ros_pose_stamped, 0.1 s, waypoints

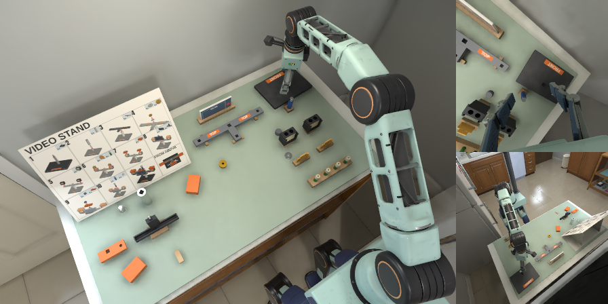R 697 -209 156, 12 -10 -99, 77 -62 16, 88. Base. Camera 169 357 987, 40 -25 -88, -52 -85 0
pose: {position: {x: 0.6973, y: -0.2091, z: 0.1565}, orientation: {x: 0.900, y: 0.428, z: 0.034, w: 0.072}}
gripper: {position: 0.0881}
base: {forward: 0.0000, left: 0.0000, turn_left: 0.000}

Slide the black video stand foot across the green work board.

pose: {position: {x: 0.6968, y: -0.2091, z: 0.1032}, orientation: {x: 0.901, y: 0.424, z: 0.038, w: 0.079}}
base: {forward: -0.0003, left: -0.0006, turn_left: -0.001}
